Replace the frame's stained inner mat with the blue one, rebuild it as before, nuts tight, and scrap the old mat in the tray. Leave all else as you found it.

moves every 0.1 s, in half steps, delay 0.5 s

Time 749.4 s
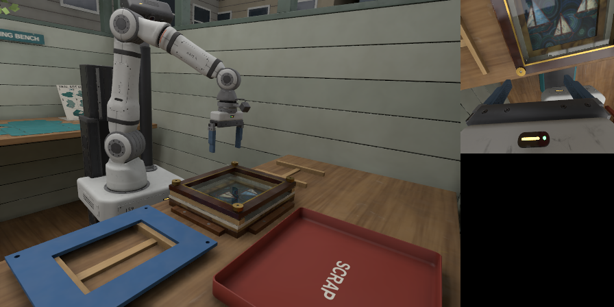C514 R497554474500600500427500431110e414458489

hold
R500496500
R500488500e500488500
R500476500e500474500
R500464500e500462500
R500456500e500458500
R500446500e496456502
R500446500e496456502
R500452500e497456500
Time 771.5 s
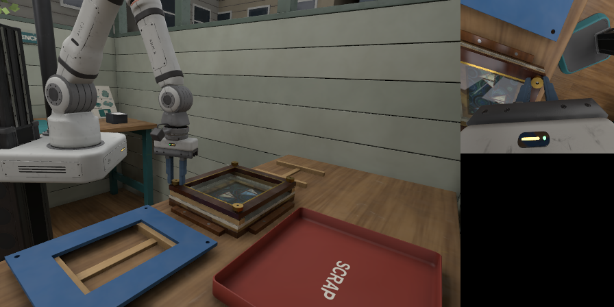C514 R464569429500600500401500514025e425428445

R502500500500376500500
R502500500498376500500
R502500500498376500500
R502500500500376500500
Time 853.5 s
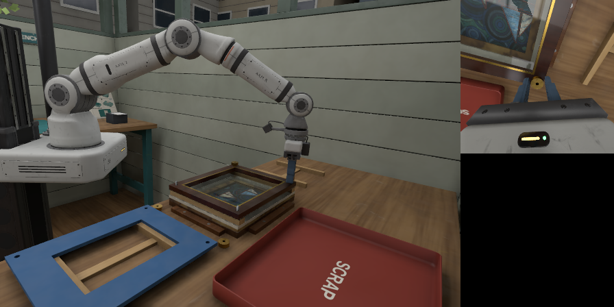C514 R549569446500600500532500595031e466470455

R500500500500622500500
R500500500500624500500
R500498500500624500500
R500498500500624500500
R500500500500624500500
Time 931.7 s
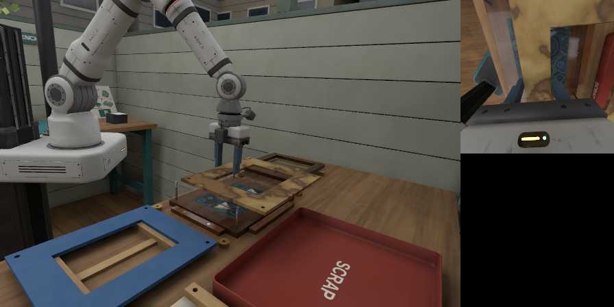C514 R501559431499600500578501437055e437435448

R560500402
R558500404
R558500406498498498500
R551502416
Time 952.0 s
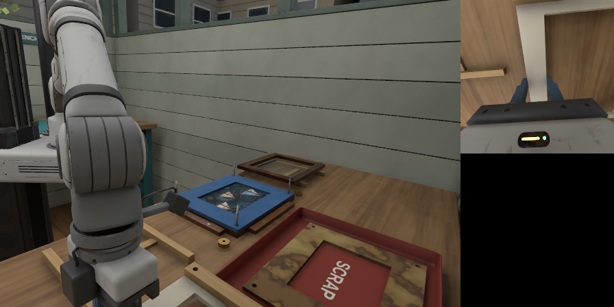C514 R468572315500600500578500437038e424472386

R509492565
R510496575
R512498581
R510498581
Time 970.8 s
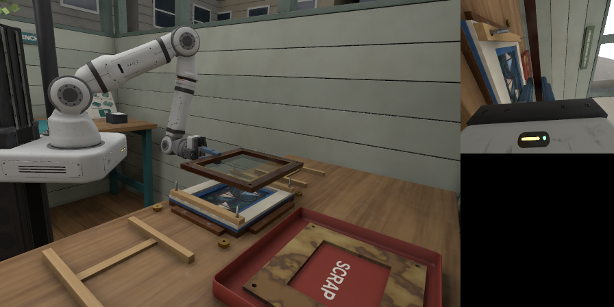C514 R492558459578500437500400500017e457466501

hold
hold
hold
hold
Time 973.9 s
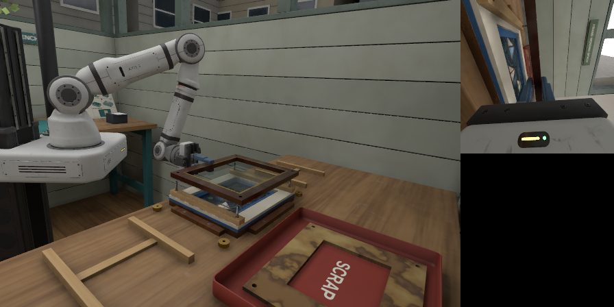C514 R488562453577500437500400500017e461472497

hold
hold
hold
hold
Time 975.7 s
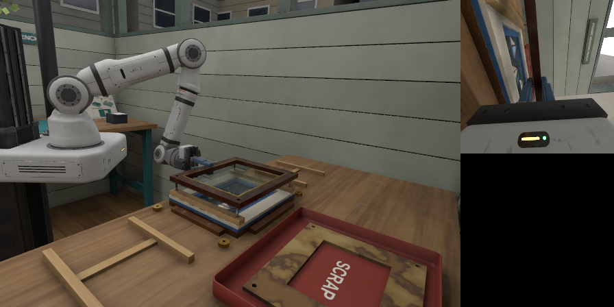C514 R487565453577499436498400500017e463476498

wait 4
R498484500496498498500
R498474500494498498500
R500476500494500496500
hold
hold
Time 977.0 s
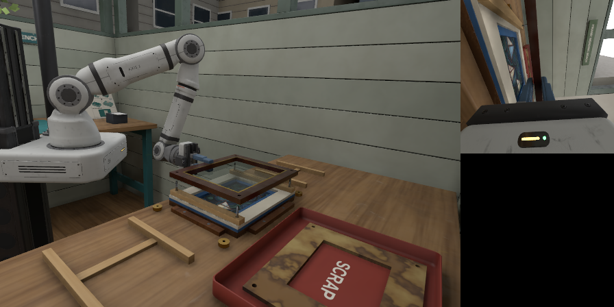C514 R487562453577499436500400501017e461472498

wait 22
R500498502498498496500
R498500502498496496500
R498502500
R498502498496502498500
hold
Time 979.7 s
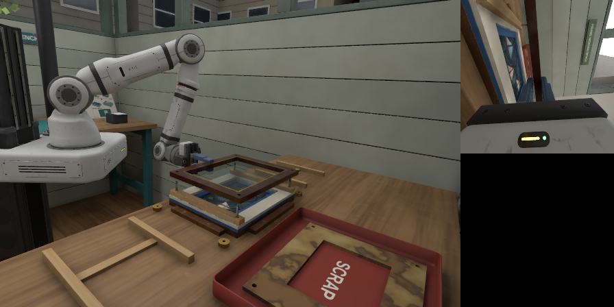C514 R488562453577499436499400501017e461472498

hold
hold
R500496500
hold
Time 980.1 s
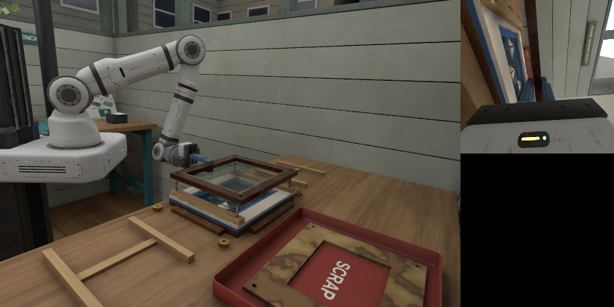C514 R487563453578499438499400501017e462473498

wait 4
R500500500
R500506500
R500508500
R500508500
R498506500
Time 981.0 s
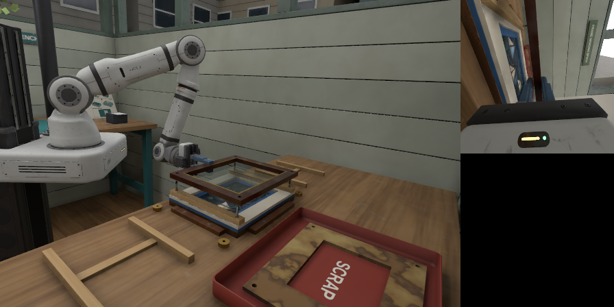C514 R487563453578499437500400501017e462473498

R500500500500500500500
R500498500500500498500
hold
hold
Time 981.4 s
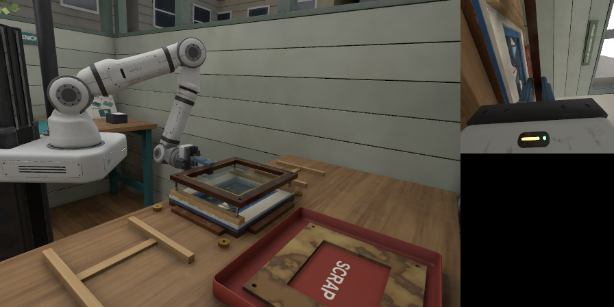C514 R488565453578498437499400501017e463476498

hold
hold
hold
hold
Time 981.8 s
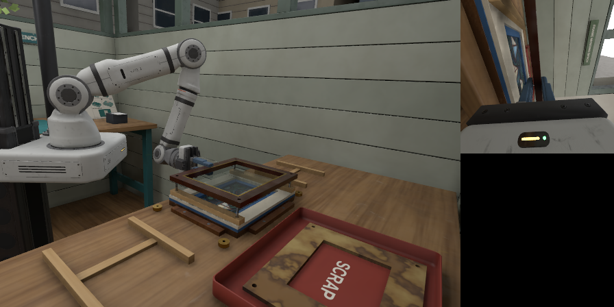C514 R487565453578499437500400501017e463476498

hold
hold
R500482500496500494500
R500470500495500492500
R498474500
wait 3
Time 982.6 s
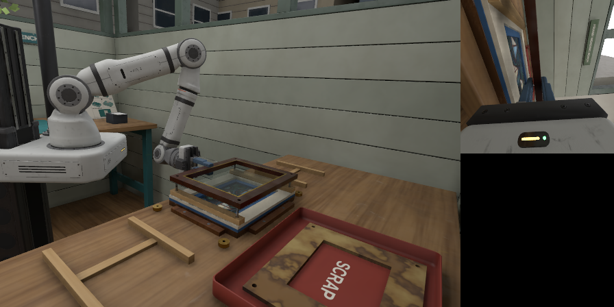C514 R487564453577499437499400501017e462475498

hold
hold
R500496500
hold
R502498500496502496500
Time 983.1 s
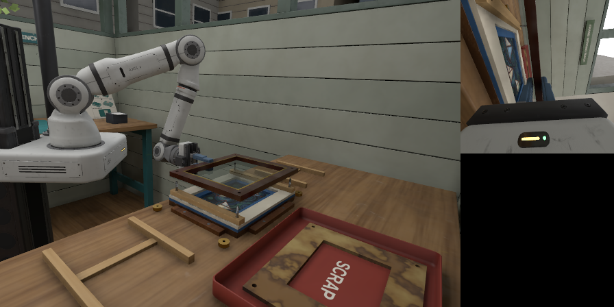C514 R487562453577497437498400502017e462473498

R504502502496504496500
R502504502
R500502502498498498500
hold
hold
R500496500496500496500
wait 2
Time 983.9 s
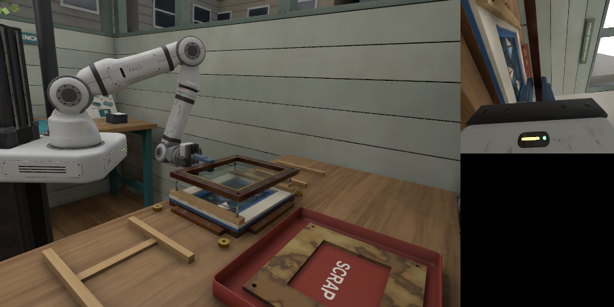C514 R488563453576497435497400502017e462474499

R498496500
hold
hold
hold
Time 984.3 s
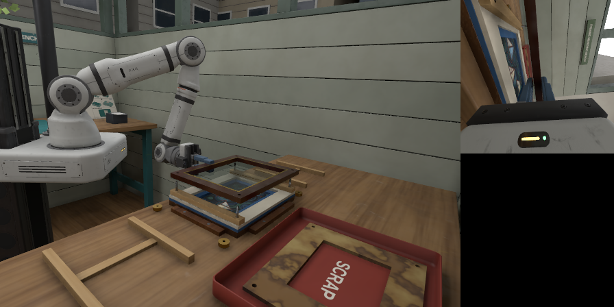C514 R488563453577497436498400502017e462474499

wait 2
R500498500
R500502500
R498506500
R498508500
R500508500
R500506500
R500500500500500500500
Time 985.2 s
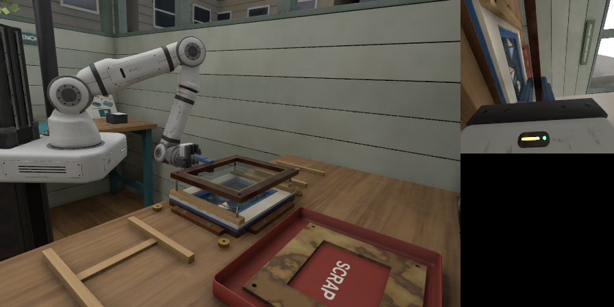C514 R488563453577497436498400502017e462474499

R500500500500500500500
hold
hold
hold
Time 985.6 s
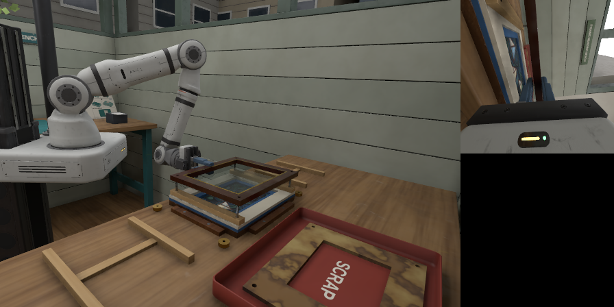C514 R488565453577496436497400503017e463477499

hold
hold
hold
hold
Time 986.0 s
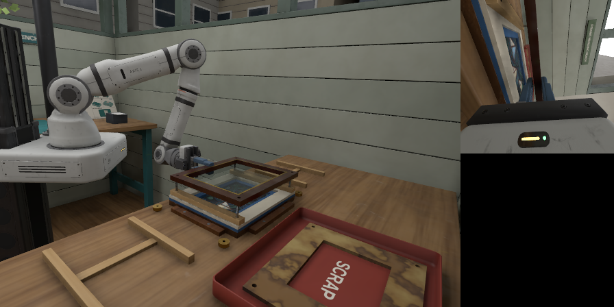C514 R488565453577497436498400502017e463476499

hold
R500486500
R500478500
R500478500
hold
R500494500496500496500
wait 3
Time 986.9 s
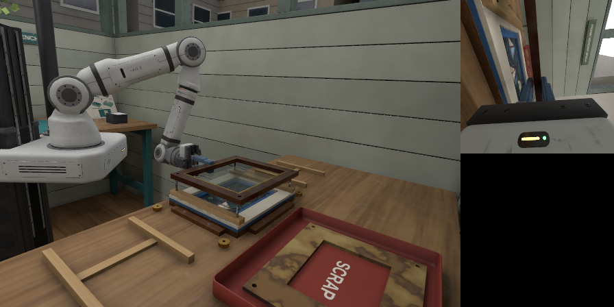C514 R488563453577498436499400501017e462474499

hold
hold
R500498500
R498500496
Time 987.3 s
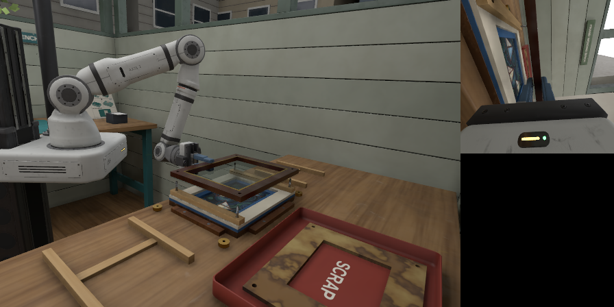C514 R488562453577497436498400502017e461473498

R494502494
R494502496
R498502498
R500504500
R500506500
R500508500
R500508500
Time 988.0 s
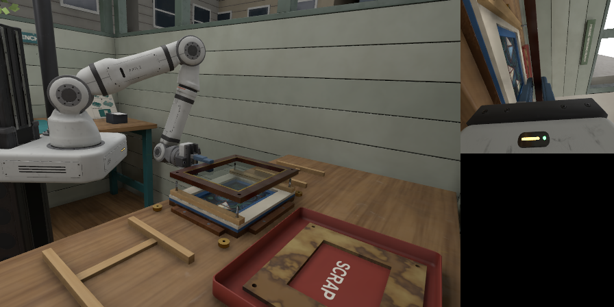C514 R487563453577497436498400502017e462474498

R498508500
R500510500
R500512500
R500498500498500502500
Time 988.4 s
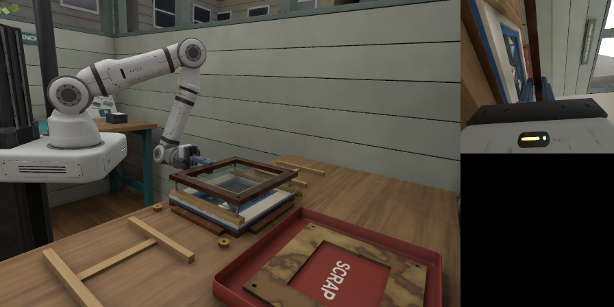C514 R487565453577497436498400502017e463476498

hold
hold
hold
hold
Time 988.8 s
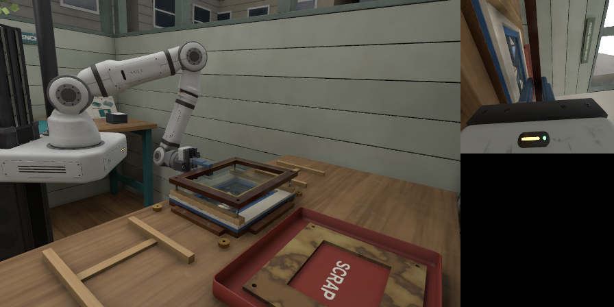C514 R487566453577495436495400501017e464479499

hold
hold
hold
hold
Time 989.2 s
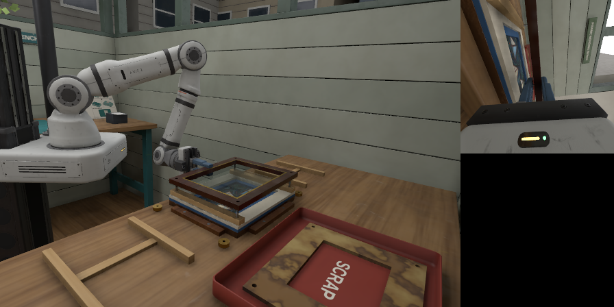C514 R487566453577498437497400500017e463477498

R500488500490500501500
R500480500
R498478500492500501500
R498478500
R500484500496500496500
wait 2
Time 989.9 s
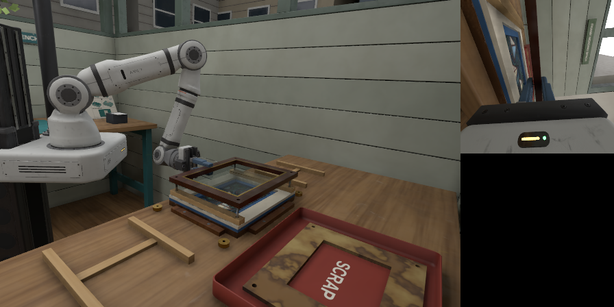C514 R487565453577497437498400503017e463477498

hold
hold
hold
hold
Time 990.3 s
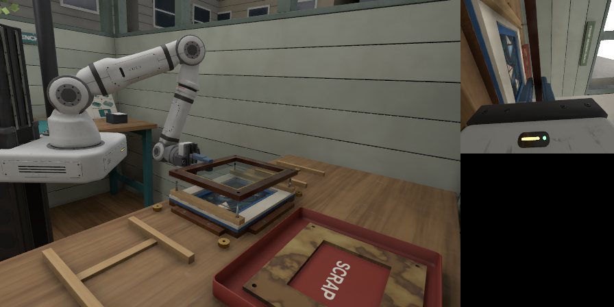C514 R487562453577497437500400504017e462473498

hold
R500498500
R502502500
R504506500
R504506500
R500506500
R498508500
R498508500
R500508500
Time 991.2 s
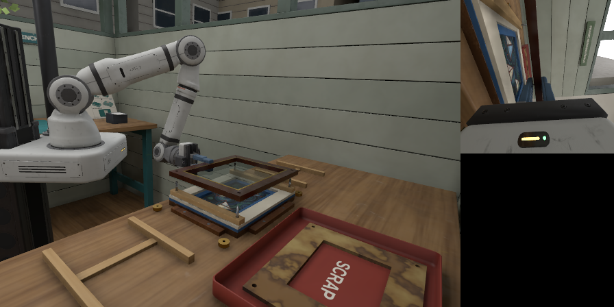C514 R488563453577497437499400504017e462474498

R500500500500500500500
R500500500498500502500
hold
hold
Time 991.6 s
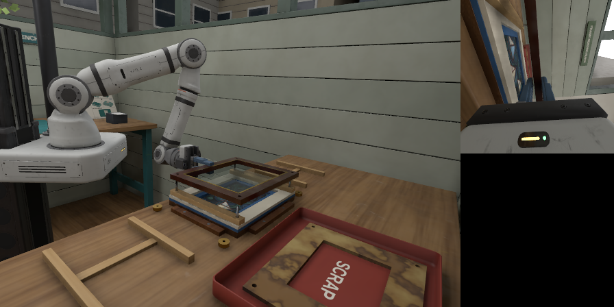C514 R488564453577497437499400503017e463476498

hold
hold
hold
hold
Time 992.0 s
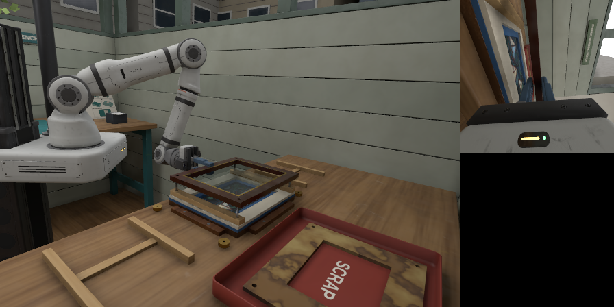C514 R488565453577498437499400502017e463476498

hold
hold
R500486500494500498500
R500478500
R500478500
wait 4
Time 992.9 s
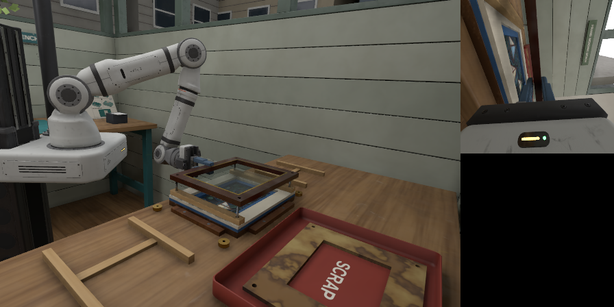C514 R488564453577497437499400503017e463475498

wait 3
R498498502
R496500504
R494502506
R496502504
hold
R500502500
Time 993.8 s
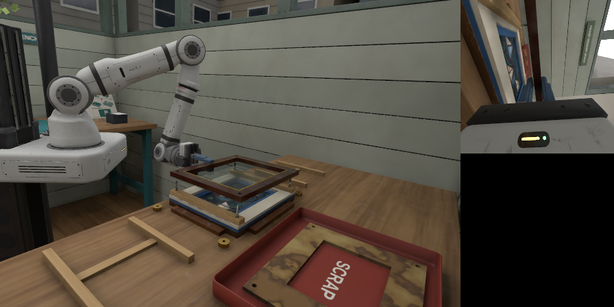C514 R488562453577497437499400503017e462473498

R500506500
R498508500
R498508500
R500510500
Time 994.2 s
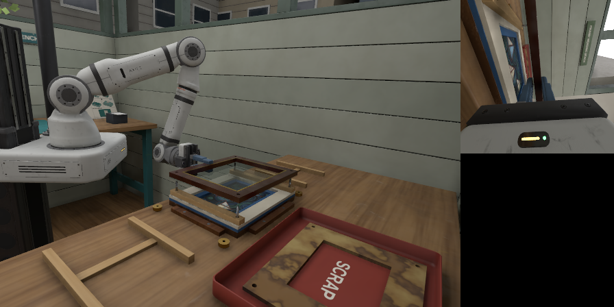C514 R487563453577497437499400503017e462474499

R500510500
R500508500
R500506500
R500508500
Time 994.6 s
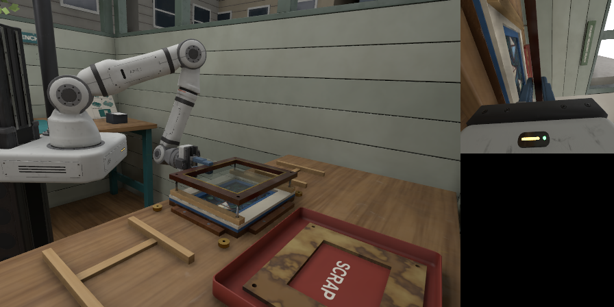C514 R487565453577497437499400503017e463477499

R500510500
R500508500
R500508500
R500508500
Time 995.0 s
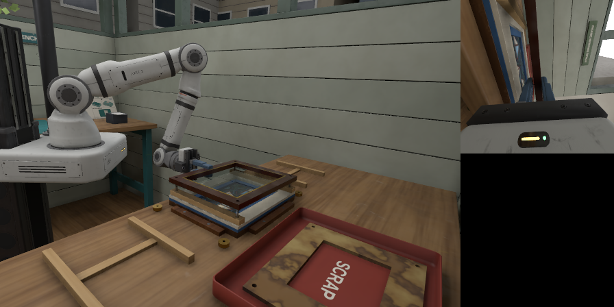C514 R487568453577497437499400503017e464480500

R500508500
R498508500
R498508500
R500500500500500500500
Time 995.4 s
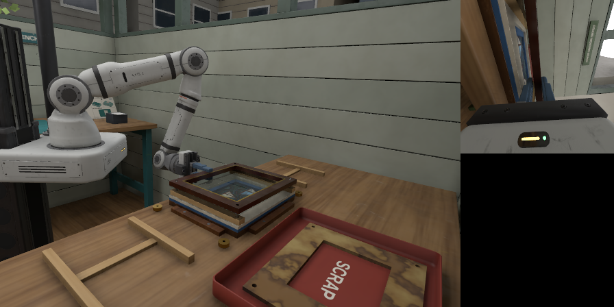C514 R487570453577497437499400503017e465482500

R500500500498500500500
hold
hold
hold
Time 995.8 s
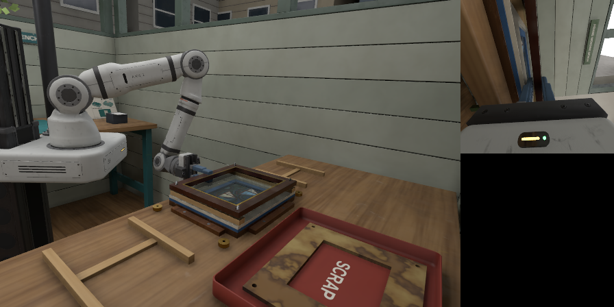C514 R487572453577496437497400503017e465485500

hold
hold
hold
hold
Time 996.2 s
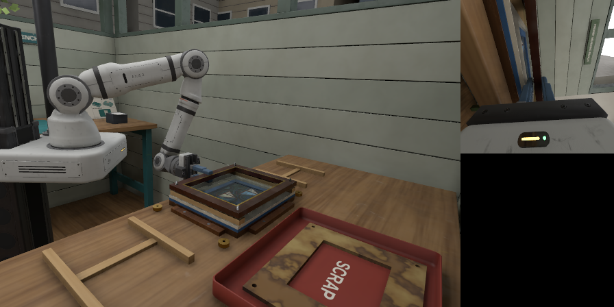C514 R487572453577497436498400502017e465484500

hold
R498498500498500502500
R498498502500500504510
R498498502498500502505
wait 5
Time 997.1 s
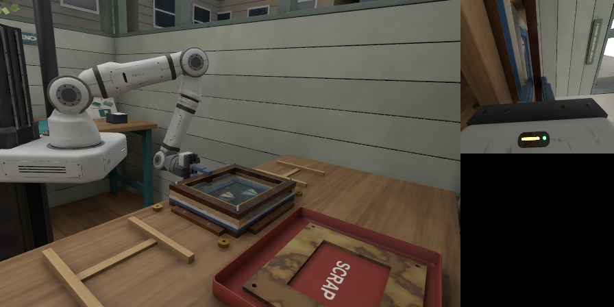C514 R487572453577500436500400501017e465482500

hold
R483500513
R468500528
R463496537
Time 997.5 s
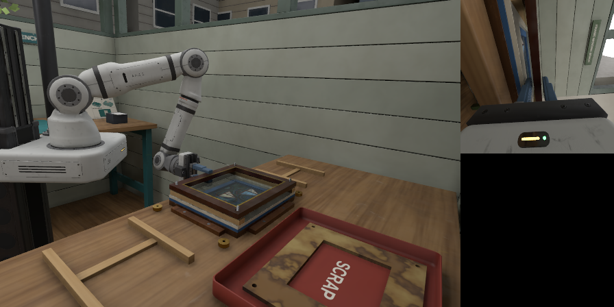C514 R487572454577498436500400502022e465483500

R475490542502500502500
R500478550511500513500
R527468562522500524516
R553466568533500537500
R567470571542500549500
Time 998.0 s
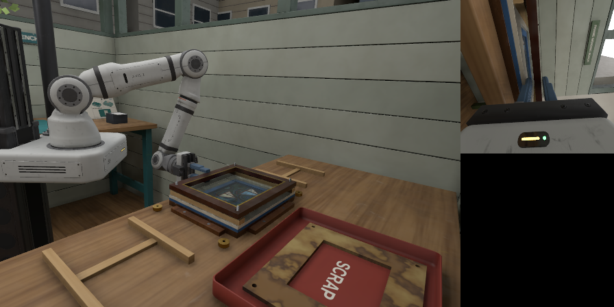C514 R484572456577498437500400502022e463484505

R575476570549500560500
R573484566555500567500
R562492555549498560500
R545500540538496547500
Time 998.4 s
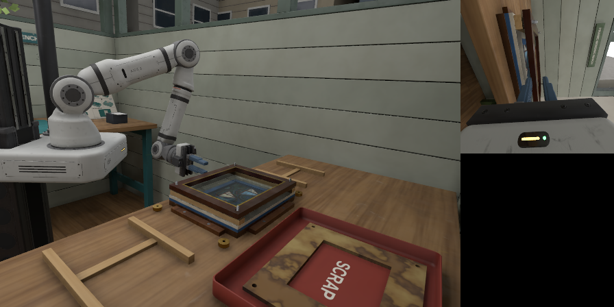C514 R483568467577510437508400495022e453471513

R532506527531498537500
R528506520529500534500
R528504520527498534500
R527510520527494534500
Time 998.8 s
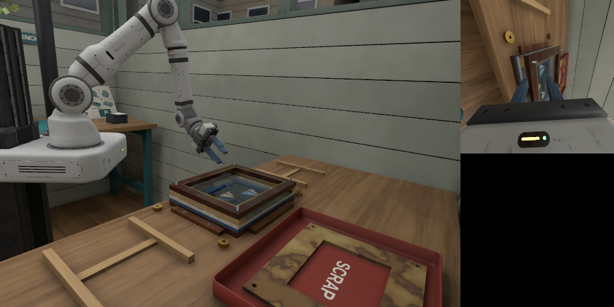C514 R498563481562559447546419463038e436440498

R525518520527492536500
R523522518527490538500
R521526518527484536500
R515534515524476532500
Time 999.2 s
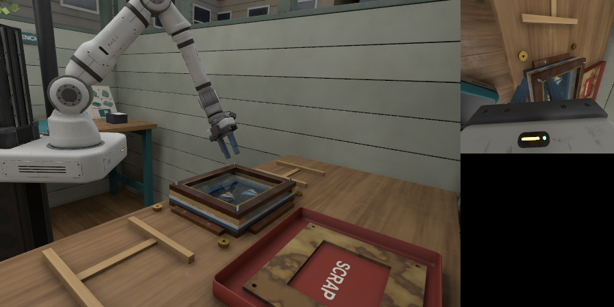C514 R506563487540585466566447446038e435435488

R507536509518474525500
R502522504509484513500
R500506502
hold
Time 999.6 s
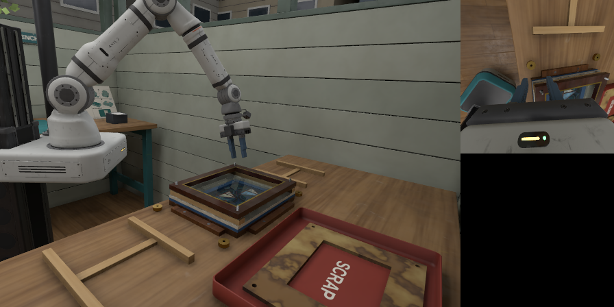C514 R512566491518597485578477442038e442440483

hold
R498526500
R498546500
R498552500500500502500
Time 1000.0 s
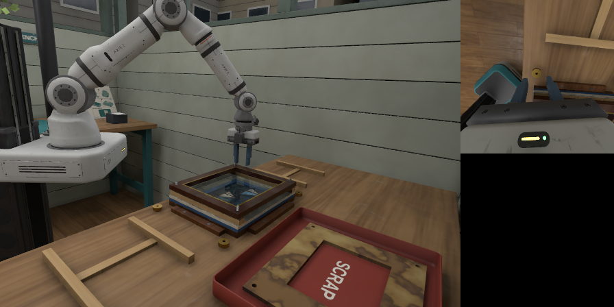C514 R514572493501600500588499453038e450447480

R500542500
R498534500
R500528500
R500516500
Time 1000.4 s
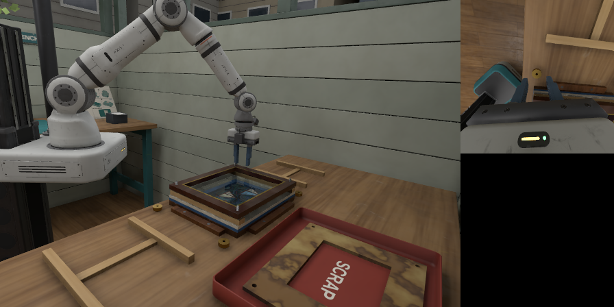C514 R514574494501600500588499453038e451448481

hold
hold
R500500500500500500462
R500500500
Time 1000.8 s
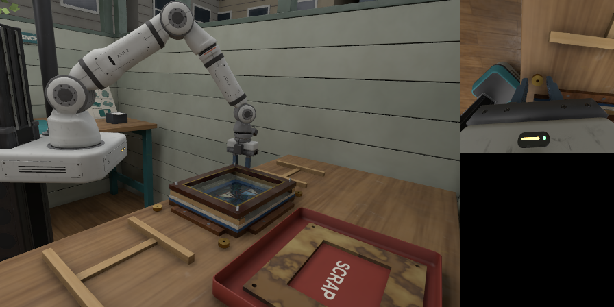C514 R514584494500600499588499453038e456454482

hold
hold
hold
hold
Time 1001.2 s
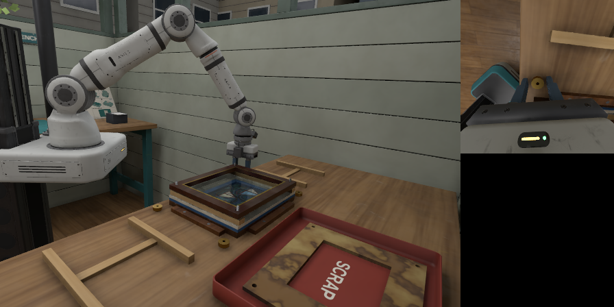C514 R514585494500600499588499453038e456455482

hold
hold
hold
hold
